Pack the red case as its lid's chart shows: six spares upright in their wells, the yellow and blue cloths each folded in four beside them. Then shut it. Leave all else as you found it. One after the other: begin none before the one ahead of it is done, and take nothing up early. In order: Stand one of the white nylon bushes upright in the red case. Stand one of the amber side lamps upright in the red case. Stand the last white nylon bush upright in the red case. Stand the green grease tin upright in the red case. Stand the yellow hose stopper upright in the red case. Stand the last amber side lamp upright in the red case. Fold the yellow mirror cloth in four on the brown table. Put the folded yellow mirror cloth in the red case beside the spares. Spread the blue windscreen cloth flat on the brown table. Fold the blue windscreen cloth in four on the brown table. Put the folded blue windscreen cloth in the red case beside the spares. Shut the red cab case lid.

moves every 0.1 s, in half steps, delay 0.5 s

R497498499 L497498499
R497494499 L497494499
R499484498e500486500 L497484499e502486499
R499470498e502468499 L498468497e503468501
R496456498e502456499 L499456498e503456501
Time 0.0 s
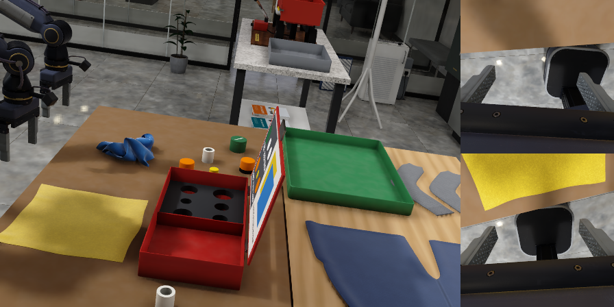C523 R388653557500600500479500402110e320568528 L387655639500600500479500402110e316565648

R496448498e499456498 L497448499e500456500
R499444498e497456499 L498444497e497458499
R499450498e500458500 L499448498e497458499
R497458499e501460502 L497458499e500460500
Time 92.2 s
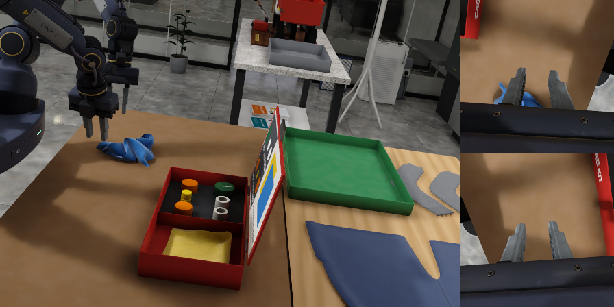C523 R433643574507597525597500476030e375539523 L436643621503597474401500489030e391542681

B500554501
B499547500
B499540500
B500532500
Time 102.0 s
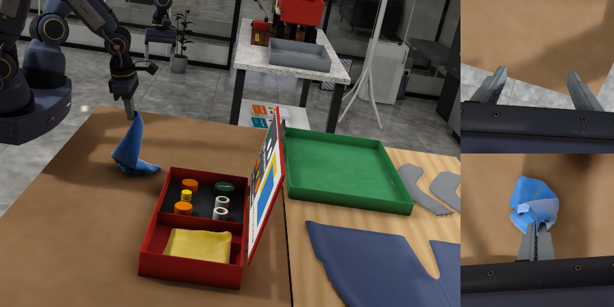C523 R446650622519597514494515401002e382536603 L451638739504597478401500483080e381542759

R490574430507498510500 L486498394504504502500e546508475
R489562440508498509500 L485498393504504499500
R493546457504500507500 L487498399
R495526474502500503500 L488498412503502501500
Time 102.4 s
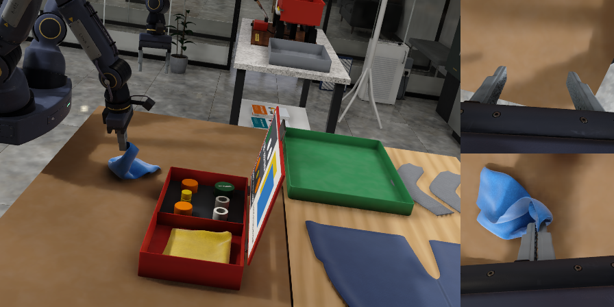C523 R444668605511597520494520402002e393545592 L449638716503598481401501485080e385541754

L493498438
L495498467500502500500
L496500491
hold
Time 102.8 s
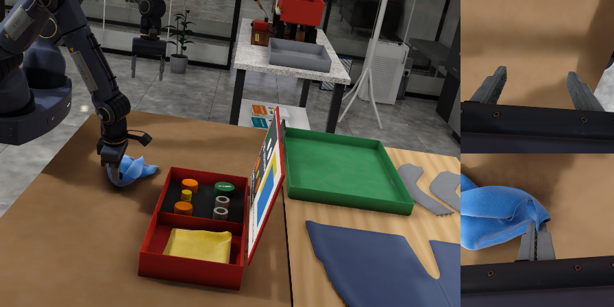C523 R442683591503597525494525403002e402558580 L446638693502599485401500488080e394542748

hold
hold
hold
hold
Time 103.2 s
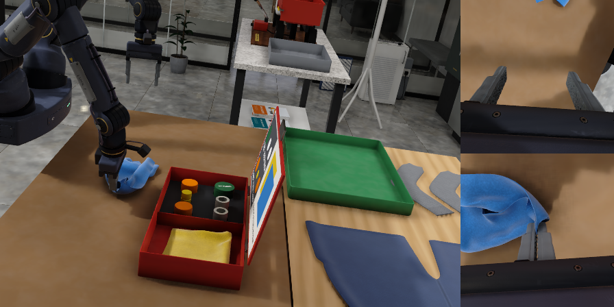C523 R442687587502597526493526404002e403561577 L445638678501599486401500489080e400544741

R499498503
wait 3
L500508493501490502460
L501520483501478502500
L502530475503472501500
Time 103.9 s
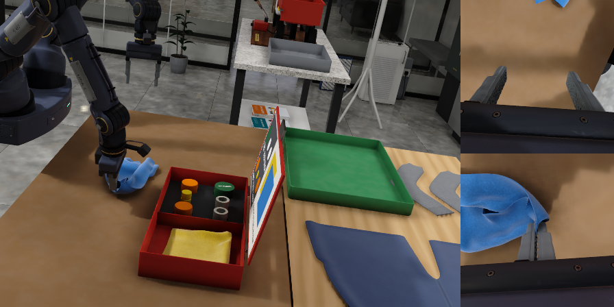C523 R442687587502597526493526404002e403561577 L445638678501599486401500490080e400544741

L504532469504468502500
L504534469502466503500
L504534469502464503500
L502534470502466503500
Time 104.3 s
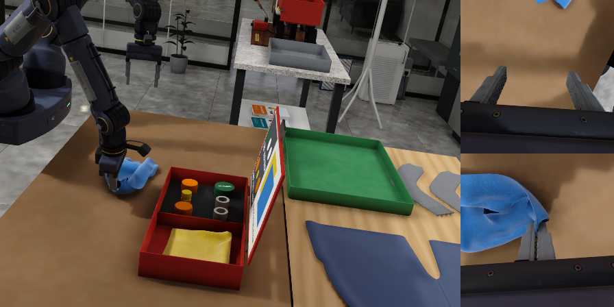C523 R442687588502597526493526404002e403561577 L445640677501599487401499485080e401544740

L504534469502466503500
L504536469504466502500
L504534469503466501500
L502534470501466502500
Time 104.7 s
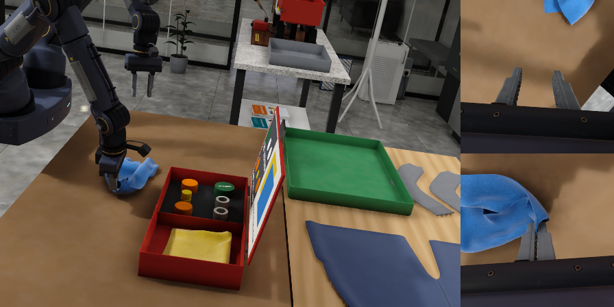C523 R442687588502597526493526404002e403561577 L446647670502599489408498461040e407546732

L502534470502466503500
L504534469502466503500
L504534469502464503500
L502534470502464503500
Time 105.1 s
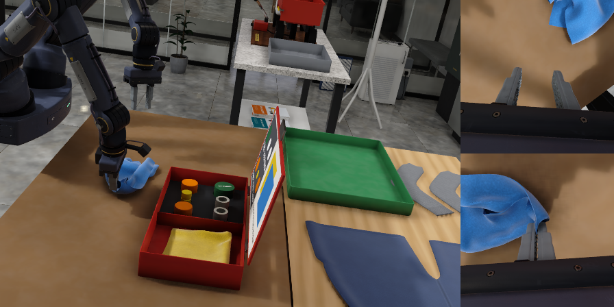C523 R442687588502597526493526404002e403561577 L447655663502600492421497439040e412549722

L502534470501466502500
L502534470501468502500
L503532472502468503500
L504526476502472503500
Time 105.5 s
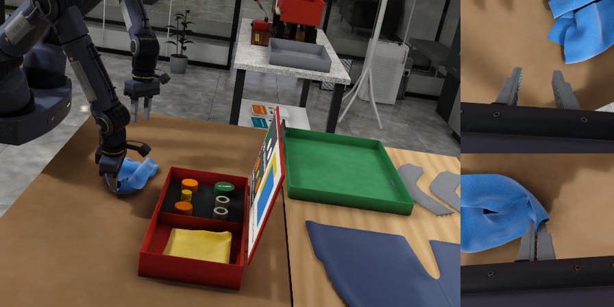C523 R442687587502597526493526404002e403561577 L448663656501600495439497421040e416552712

L501520483501480502500
L499510491500488500500
hold
hold
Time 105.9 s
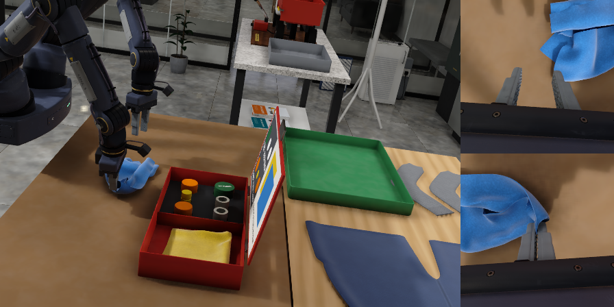C523 R442687587502597526493526404002e403561577 L449670649500600497461497408040e418557701

hold
hold
L499518503500500500496
L499538503500498500500
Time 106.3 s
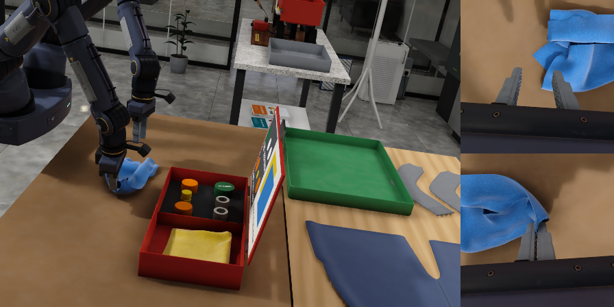C523 R442687587502597526493526404002e403561577 L450674646499600498474498403040e419561695

L501548504500496500500
L501546502499496498500e518532488
L501544502499496498500
L499544503500496500500
L501540504
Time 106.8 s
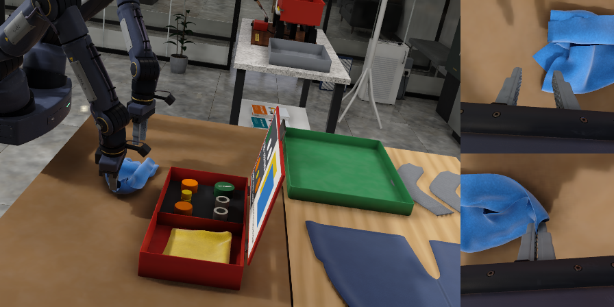C523 R442687587502597526493526404002e403561577 L450677646499600498474498403040e420562695

L499530503500498500500
L499520503
L498508501
L498502501
